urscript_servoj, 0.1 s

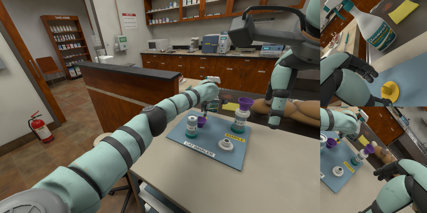R joints 146 48 -88 102 -107 101 -127, 405 10 319, 0 0 -100, 100 0 0, 81, tips 13 -10 103, 18 89 104, 3 90 105. L joints 89 29 -61 33 73 -79 72, 744 217 45, 0 1 -100, -92 -39 0, 42, tips 13 -11 105, 17 -66 106, 3 -66 106. Torso joints 247. Base. Camera 136 53 451, 69 52 -51, 57 -82 -7
servoj([2.5417, 0.8294, -1.5281, 1.7805, -1.8722, 1.7652, -2.2157]) # right
rq_move(0) # right
set_thumb([0.013, -0.010, 0.103]) # right
set_index([0.018, 0.089, 0.104]) # right
set_middle([0.003, 0.090, 0.105]) # right
servoj([1.5583, 0.5064, -1.0580, 0.5826, 1.2824, -1.3759, 1.2479]) # left
rq_move(122) # left
set_thumb([0.013, -0.011, 0.105]) # left
set_index([0.017, -0.066, 0.106]) # left
set_middle([0.003, -0.066, 0.106]) # left
set_torso([0.247])
set_base([0.000, 0.000, 0.0000])

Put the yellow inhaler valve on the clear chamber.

servoj([1.5400, 0.4997, -1.0618, 0.5792, 1.2661, -1.3505, 1.2474]) # left
rq_move(159) # left
set_thumb([0.013, -0.018, 0.105]) # left
set_index([0.018, -0.061, 0.106]) # left
set_middle([0.003, -0.060, 0.106]) # left
set_base([0.000, 0.000, 0.0002])
